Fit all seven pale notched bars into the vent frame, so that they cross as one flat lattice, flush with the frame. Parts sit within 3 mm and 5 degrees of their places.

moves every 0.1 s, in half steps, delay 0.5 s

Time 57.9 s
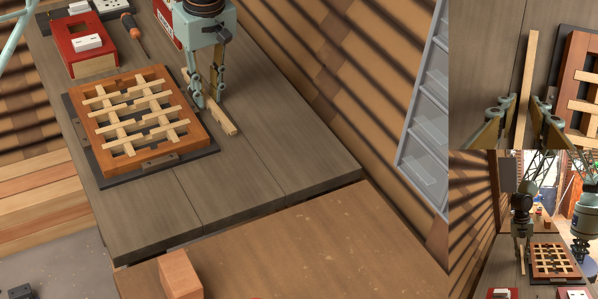C545 R483728531500600500413500451029e451556459

hold
hold
hold
R500488500
R500470500
R494446500
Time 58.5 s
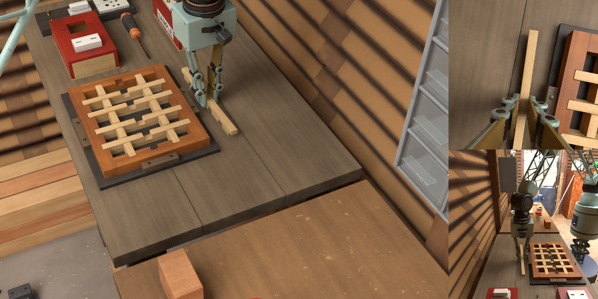C545 R483728531500600500413500451015e451556459

R486428496
R463428484
R433444471497502500500
R411472463497504500500
R398490458
R397498456497502503500
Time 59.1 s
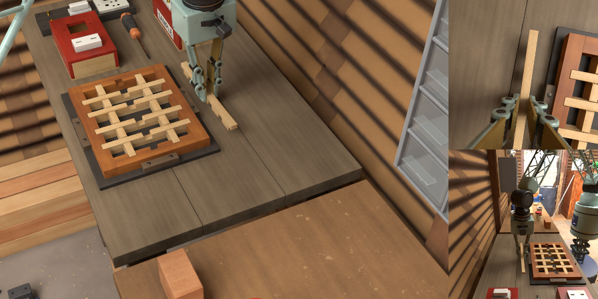C545 R483723531500600501413500451015e450552457

R397500456497502503500
R404504458497504503500
R416512464
R442520476
R471526488498500504500
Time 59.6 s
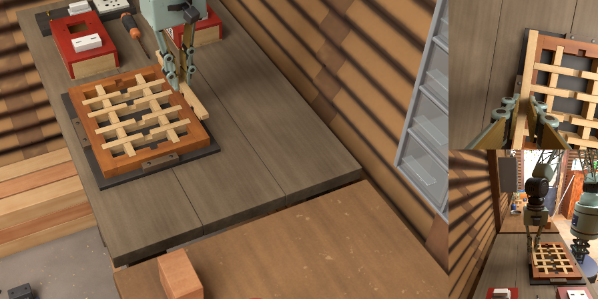C545 R466711524501600501412502453015e438537451

R495528497
R503526500
R501516502
R500508500
hold
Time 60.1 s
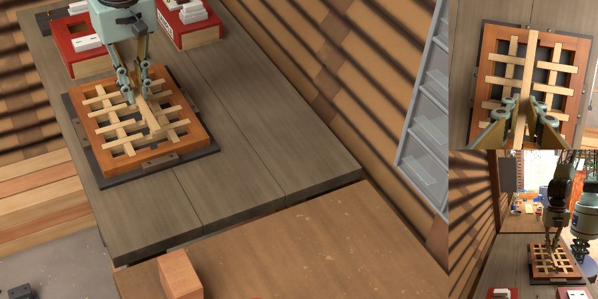C545 R443713515502600500411502455015e425531449

hold
hold
R500506500500502500500
R500514500500504500500
R500520500
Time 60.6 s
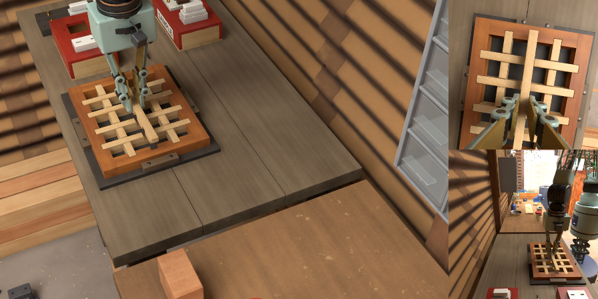C545 R443718514500600500411500455015e426535452

R500518500
R500518500
R500518500
R500518500
R500516500
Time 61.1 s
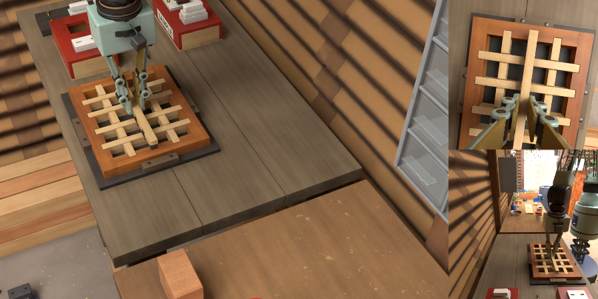C545 R443720514500600500410500457015e426536453

R500510500
hold
hold
R500502500500500500516
hold
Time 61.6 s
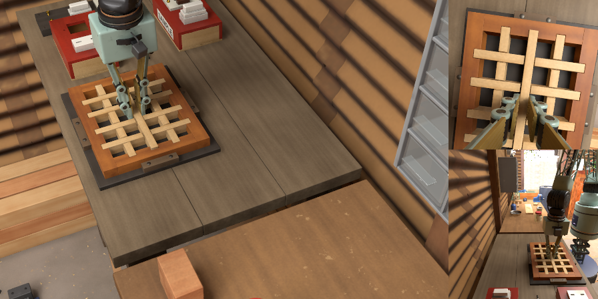C545 R443725514500600500410500457015e427539455

hold
hold
R500488500
R500470500
R499444498
R499424496
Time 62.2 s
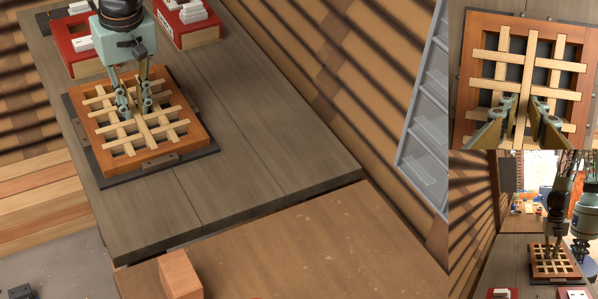C545 R443726514500600500410500457029e427540456

R497408487
R492402475
R490404464
R486412456
R486426456
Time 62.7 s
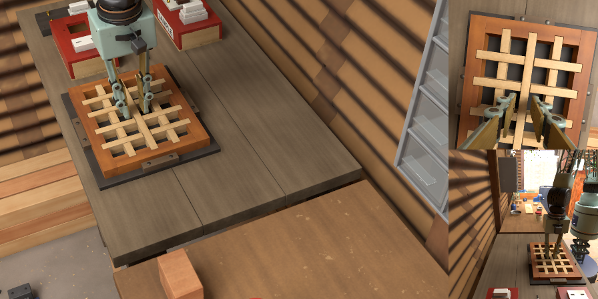C545 R443720514500600500410500457031e426536453

R490446467
R495470478
R498488491
hold
hold
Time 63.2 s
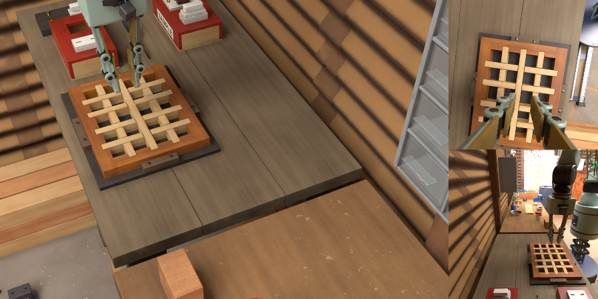C545 R441696507500600501410501457031e422518437

hold
hold
hold
hold
hold
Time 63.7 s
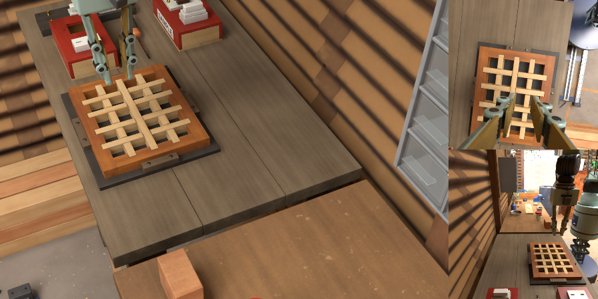C545 R439688502500600501410500457031e420512430

hold
hold
hold
hold
hold
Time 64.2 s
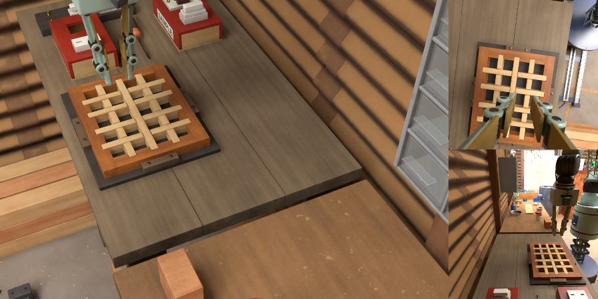C545 R439688502500600500410500457031e420512430

hold
hold
hold
hold
hold
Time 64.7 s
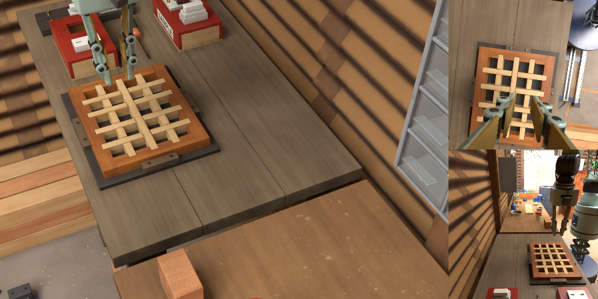C545 R439688502500600500410500457031e420512430

done
